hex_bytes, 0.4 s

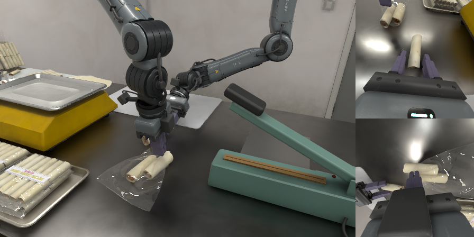R -44 373 593, 9 97 22, -39 24 -89, 2. L -54 409 777, -44 53 -72, -85 0 52, 44. Base. Camera 433, 0 43 90, 100 -1 0

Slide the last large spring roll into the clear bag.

800800800800800800FFF80080080080080080098F800800800
